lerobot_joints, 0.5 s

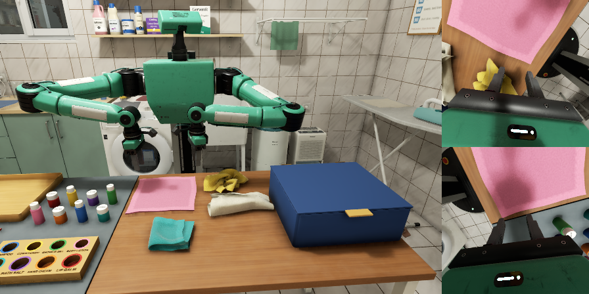R joints 90 49 -104 134 -100 76 2, 397 -169 904, 0 6 -100, 99 -12 -1, 44. L joints 75 33 -86 129 -103 91 22, 394 69 914, -1 -6 -100, -96 -29 3, 44. Torso joints 630. Base. Camera 1388 108 1391, -92 6 -39, 7 100 0
{"right_j1.pos": 89.5, "right_j2.pos": 49.5, "right_j3.pos": -104.4, "right_j4.pos": 133.9, "right_j5.pos": -100.4, "right_j6.pos": 76.2, "right_j7.pos": 2.2, "right_grip.pos": 40, "left_j1.pos": 74.6, "left_j2.pos": 33.1, "left_j3.pos": -86.4, "left_j4.pos": 128.7, "left_j5.pos": -103.0, "left_j6.pos": 90.8, "left_j7.pos": 21.6, "left_grip.pos": 40, "t1.pos": 630.5, "forward.pos": 0.0, "left.pos": 0.0, "turn_left.pos": 0.0}

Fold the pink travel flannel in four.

{"right_j1.pos": 88.2, "right_j2.pos": 50.2, "right_j3.pos": -105.5, "right_j4.pos": 135.8, "right_j5.pos": -102.5, "right_j6.pos": 75.2, "right_j7.pos": -2.8, "right_grip.pos": 40, "left_j1.pos": 73.3, "left_j2.pos": 30.6, "left_j3.pos": -89.3, "left_j4.pos": 128.0, "left_j5.pos": -105.8, "left_j6.pos": 88.5, "left_j7.pos": 7.4, "left_grip.pos": 40, "t1.pos": 630.5, "forward.pos": 0.2, "left.pos": 0.2, "turn_left.pos": 0.0}
